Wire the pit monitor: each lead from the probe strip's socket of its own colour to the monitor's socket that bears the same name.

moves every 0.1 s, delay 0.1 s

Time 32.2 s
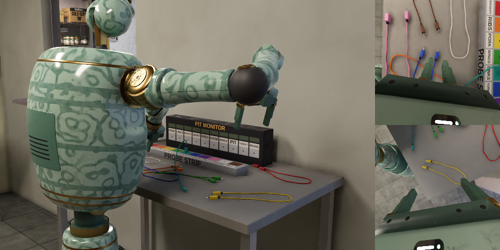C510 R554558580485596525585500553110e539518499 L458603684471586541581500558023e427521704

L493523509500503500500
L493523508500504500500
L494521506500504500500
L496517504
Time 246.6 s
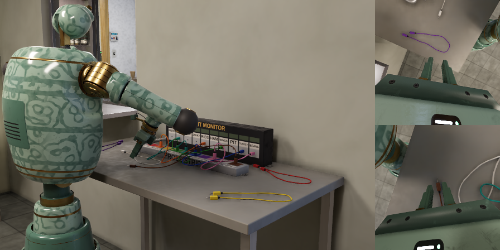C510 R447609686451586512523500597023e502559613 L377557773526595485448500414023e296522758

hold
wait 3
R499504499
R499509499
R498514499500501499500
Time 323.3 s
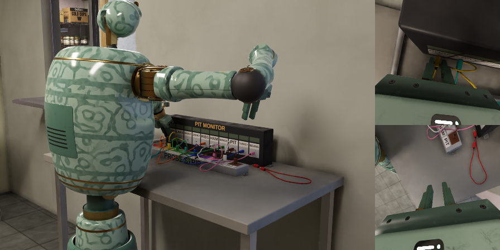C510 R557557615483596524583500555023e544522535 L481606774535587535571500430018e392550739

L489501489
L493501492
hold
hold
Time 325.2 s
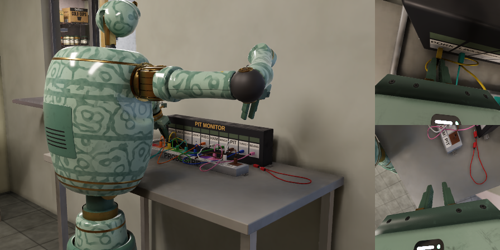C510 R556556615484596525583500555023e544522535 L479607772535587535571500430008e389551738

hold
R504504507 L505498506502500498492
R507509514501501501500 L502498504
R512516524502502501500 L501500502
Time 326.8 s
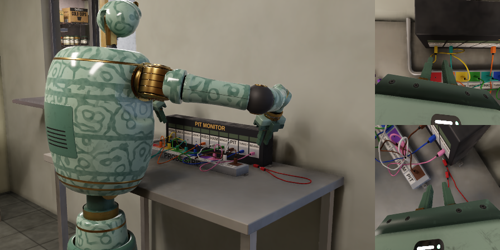C510 R579592663481589541591501541023e558537576 L474584767535589528553506415023e383540741

R509537521504504501500 L474479485499519507500
R506528515503503500500 L471483484498519506500
R504518509502502500500 L469485483498519505500
R502508504 L468485483498519505500
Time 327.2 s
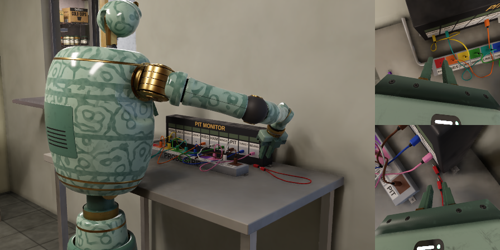C510 R583608673481586547593501536023e555547588 L463574760533593516524508403023e372533740

R501502501 L467485483498519505500
L468485483497519504500
L468485482497519503500
L468485483497520502500
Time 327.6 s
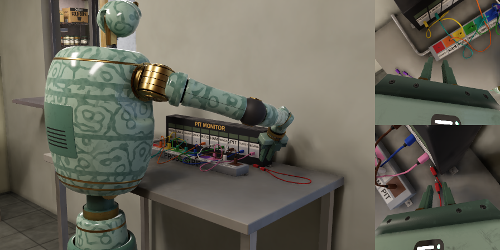C510 R583609674482586547593501536023e555547588 L449568753530595505496506400023e361529736

L467485483497520502500
L467485482497520502500
L468485483497519501500
L471486484498517501500
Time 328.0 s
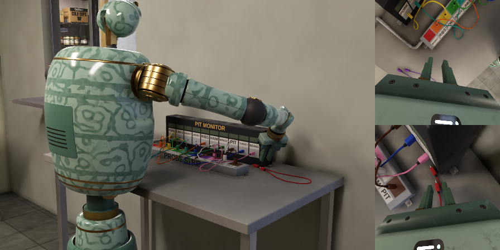C510 R583609674482586547593500536023e555547588 L437562747528596495471503404023e353526732

L474488486498515500500
L480491490498512500500
L487494493498508500500
L494497497499504500500
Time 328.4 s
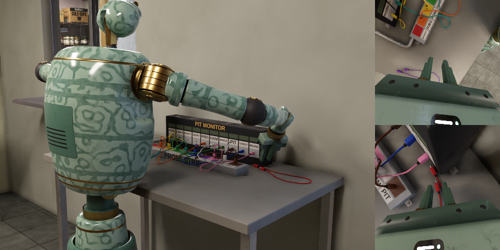C510 R583609674482586547593500536023e555547588 L426558741526596486451501413023e345522726

hold
hold
hold
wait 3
R498506499500499500495
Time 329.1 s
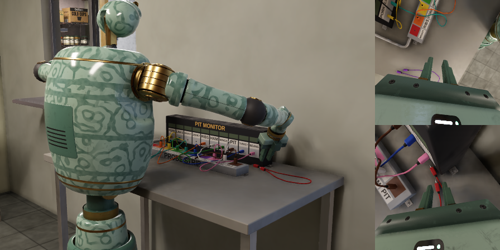C510 R583609674482586547593500536023e555547588 L425557741526595485448500415023e344522726

R496513499500498500500
R496517499500498499500
R497518499
R498515499500499500500
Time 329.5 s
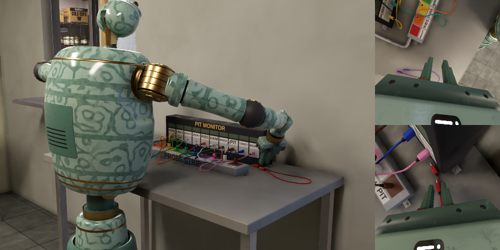C510 R582614674481586547593500538018e554550589 L425557741526595485448500415023e344522726

R499513499
R500508500
R500505500
R500505500500500500482
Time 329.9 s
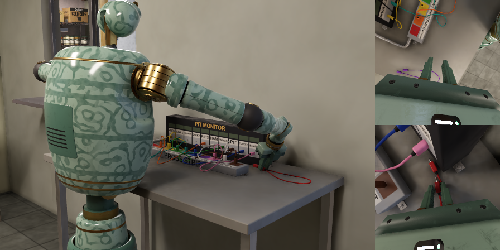C510 R582619674481586547592500538018e553552590 L425557740526595485448500415023e344522726

hold
hold
hold
hold
hold
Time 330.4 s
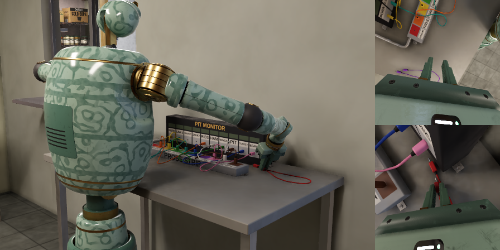C510 R582619674481586547592499538011e553552590 L425557740526595485448500415023e344522726

R499498499
R498489498e504491494
R496474495500499498500e508483484
R494460491502498494500 L499499499
R490454484503496490500
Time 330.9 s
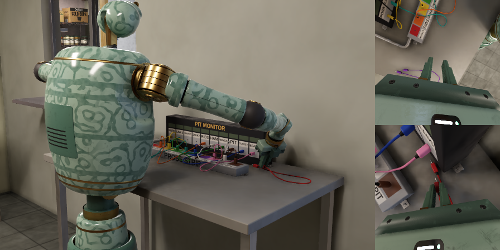C510 R581611673483587547592497539011e556546583 L425557741526595485448500415023e344522726

R487453479503494488500
R485453476504493486500
R484453475504493485500
R484453475503493484500
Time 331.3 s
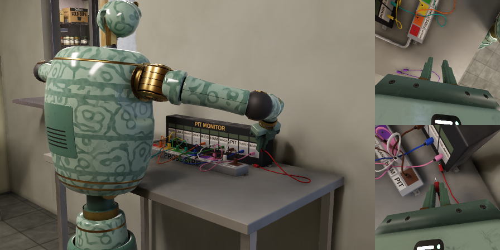C510 R577594665494586550587480545011e557539569 L425557741526595485448500415023e344522726

R484452475502493484500
R485452476502493484500
R485452477502493484500
R485450478501493484500
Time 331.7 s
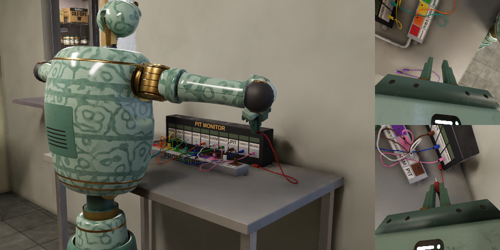C510 R570574655510584554575458551011e554530553 L425557741526595485448500415023e344522726

R486449479501493484500
R487448481501494484500
R488448483500494484500
R488447486499495484500
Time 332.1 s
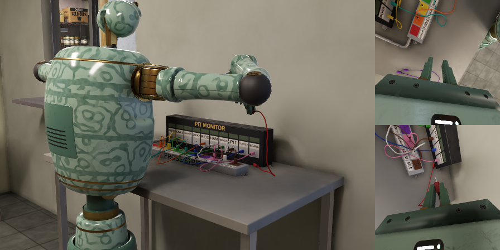C510 R563550645526578557555439557011e549523542 L425557741526595485448500415023e344522726

R489446488499495484500
R490444490500495484500e501485503
R490444492500495485500e503483507 Le500499500
R491443494499496486500e505482514
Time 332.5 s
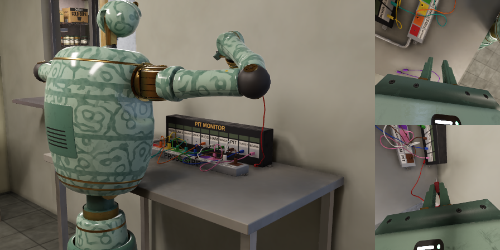C510 R559530640538572558538430561011e549519542 L425557741526595485448500415023e344522725

R492444497498496486500e507480519
R492443499498496486500
R492442499499497486500
R492442498499497486500
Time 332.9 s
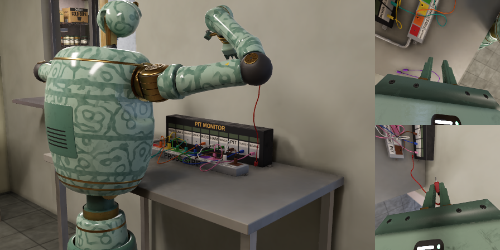C510 R555506639548564560519426564011e551510549 L425557741525595485448500415023e344522726

R490446496498497486500
R481462487496495486500
R471480476494493486500
R468497470493493488500
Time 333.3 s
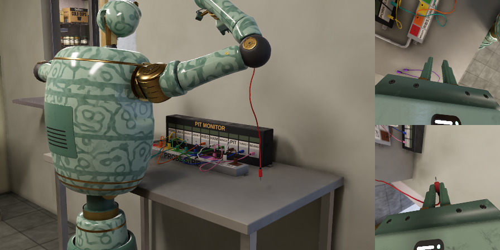C510 R549484636557556560500426568011e551499556 L425557741525595485448500415023e344522726

R470508470492493492500
R477511478494495495500
R485509486496497497500
R493505493497498499500
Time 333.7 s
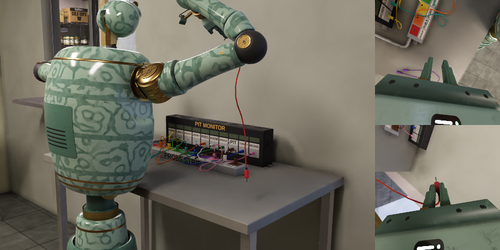C510 R537485624559553561484434573011e547496548 L425557740526595485448500415023e344522726

hold
hold
hold
hold
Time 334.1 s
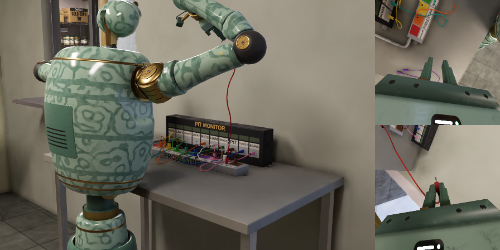C510 R535486623559554560482436575011e546497547 L425557741526595485448500415023e344522726

hold
R499500499
hold
hold
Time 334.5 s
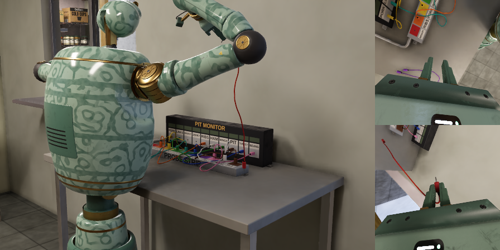C510 R535487623559554560482436575011e546497547 L425557741526595485448500415023e344522726

hold
hold
B499502500
B496507500
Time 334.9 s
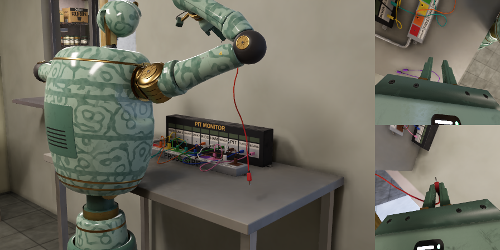C510 R535487623559554560482436575011e546497547 L425557741526595485448500415023e344522726

B492513500
B489518500
B486524500
B483529501
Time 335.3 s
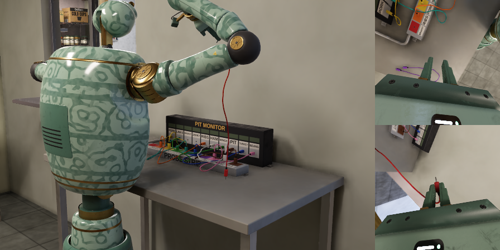C510 R530487624558554560482436575011e540497548 L419557742525596485448500415023e339522727

B480533501
B478536501
B477538500
B477539500
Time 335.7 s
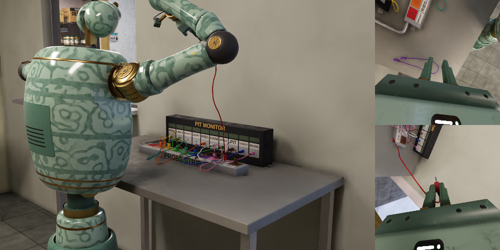C510 R514487628558554561482436575011e525497552 L403557746525595485448500415023e323522730

B476540501
B476539501
B477538501
B479536500
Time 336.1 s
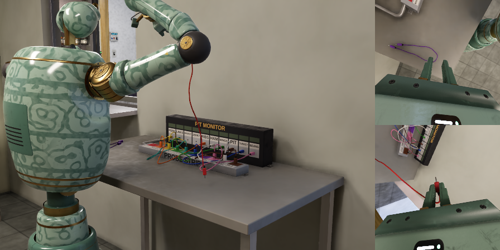C510 R492487633558554561481436575011e501497558 L381557751526595485448500414023e299522736

B481532500
B483528500
B486523501
B490518501
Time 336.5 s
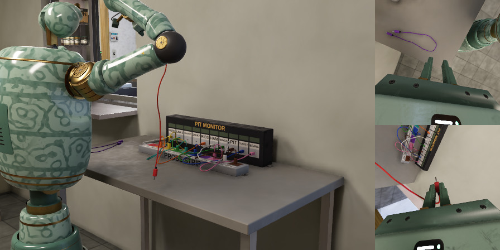C510 R478487637558554561481436575011e490497561 L368557754526595485448500414023e287522738

B493512500
hold
hold
hold
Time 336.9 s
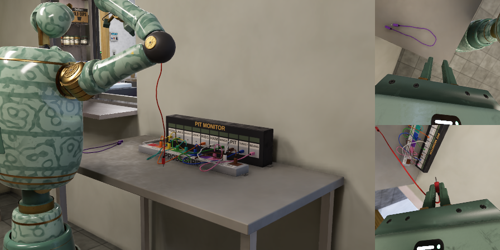C510 R472486638558554561481436575011e484497562 L361557755526595485448500414023e281522740

hold
hold
hold
hold
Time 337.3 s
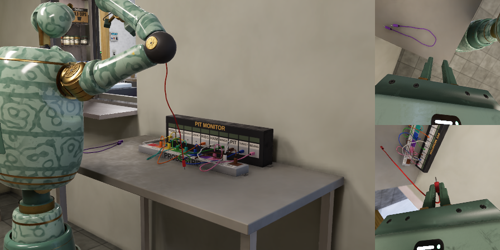C510 R472487638558554561481436575011e484497562 L362557755526595485448500414023e281522740

hold
hold
hold
hold
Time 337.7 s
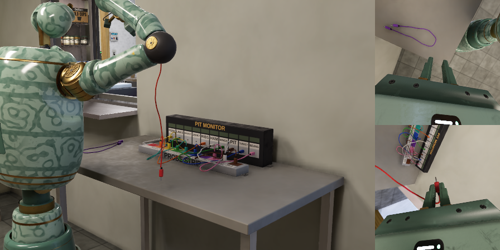C510 R473487638558554561481436575011e484497562 L362557755526595485448500414023e281522740

R499501505498499501500
R497504512495499502500
R495507523491498503500
R493509532489496504500
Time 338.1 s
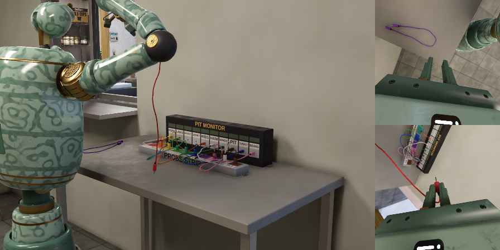C510 R472487640557557559482439577011e484495565 L362557755526595485448500414023e281522740

R492512539486494505500
R491514543485494506500e500479543
R490518543485493506500e499483544
R490523541485493506500
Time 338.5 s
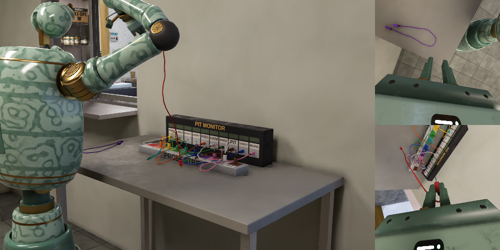C510 R469494659547574548480456588011e486485586 L362557755526596485448500414023e281522740

R494534531488493506500
R497545522490493505500
R499551515493494504500
R500551513494494503500
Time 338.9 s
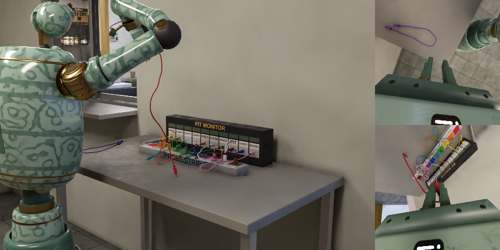C510 R466507671537585539474469592011e488488597 L362557755526595485448500414023e281522740

R500546520495493502500
R501541530496492501500
R502534539497491500500e504533537
R502528544498490499500
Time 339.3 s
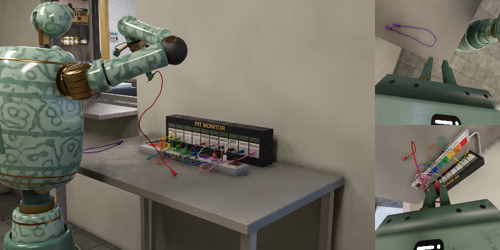C510 R467527680531589535466476591011e493501606 L362557755526595485448500414023e281522740

R502526546499490497500
R502526546500490496500
R502529544501489495500
R503532543503489494500
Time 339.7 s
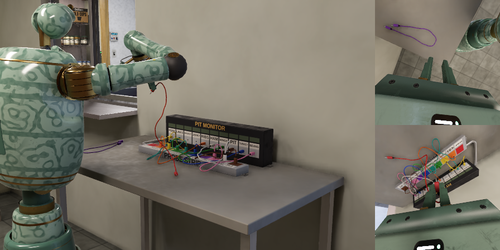C510 R468540699528589536453480586011e491514623 L362557755526596485448500414023e281523740

R503534541504489493500
R504535539505490492500
R504536538505490492500e483548516
R503538537505490491500e481547513
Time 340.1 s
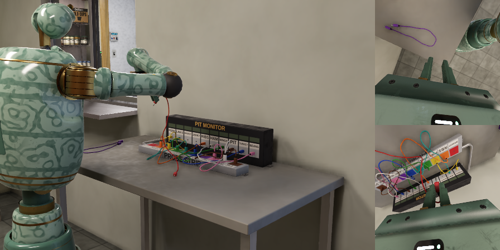C510 R469555717530585543438483577011e487532633 L362557755526595485448500414023e281523740

R503539536506490490500
R503539536507490490500
R502538536507491489500
R499538535508491488500
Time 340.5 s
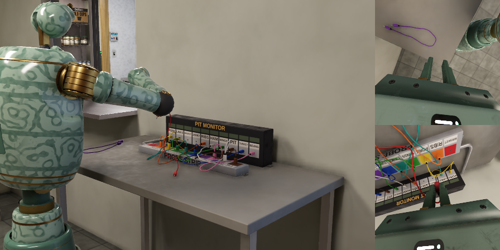C510 R471572733533578553426487566011e479548639 L362557755526595485448500414023e281522740

R493537534509491487500
R489535533510492487500
R486530529511493488500
R485525524511495489500
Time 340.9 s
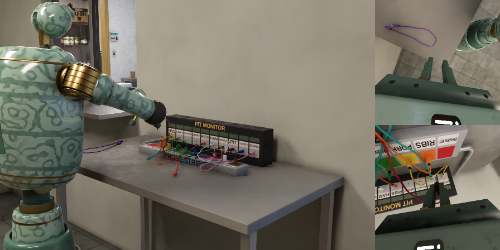C510 R468590749540563567416495554011e469558644 L362557755526595485448500414023e281522740

R487522516508496491500
R492520510505497494500
R496517506503499497500
R499514502
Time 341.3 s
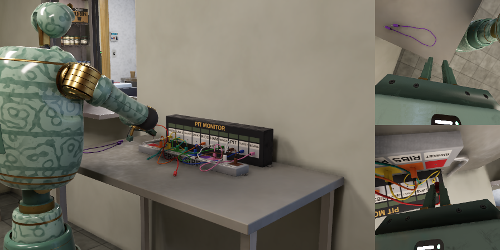C510 R463600755542551575413500549011e463563646 L362557755526595485448500414023e281522740

R500508500
hold
hold
R500499500
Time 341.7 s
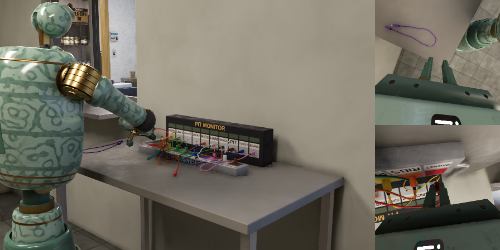C510 R463603756543550575413500550011e462564647 L362557755526595485448500414023e281522740

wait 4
R499502500499500501500
R498505501498500501500
R498505500
R499505500
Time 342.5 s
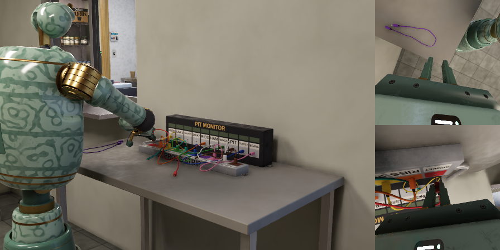C510 R462605756542552574413500550011e461564647 L362557755526595485448500414023e281522740

R500506499
R500506499
R500507500
R500508500
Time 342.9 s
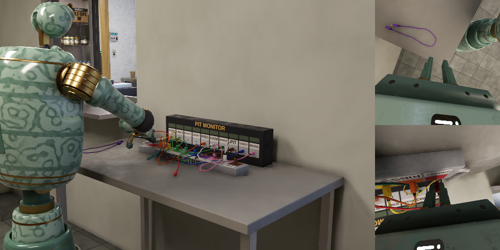C510 R462607756542552574413500550011e461565647 L362557755526595485448500414023e281522740

R500507500
hold
hold
R500502500500500501510
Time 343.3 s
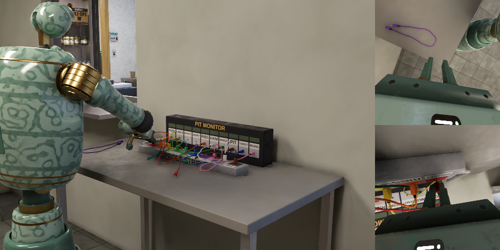C510 R462608756543551575413500550011e460565647 L362557755526595485448500414023e281522740

R500499500500500500507
R501493500501499499500
R500487500
R501485501501500500500
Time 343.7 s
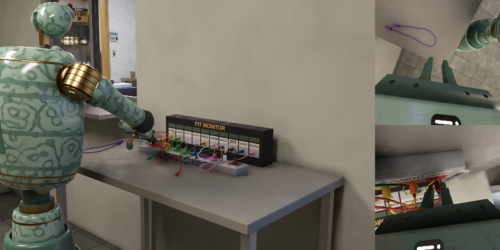C510 R463607756542550575413500549018e461565647 L362557755526595485448500414023e281522740

R501485502501500500500
R500490502
hold
hold
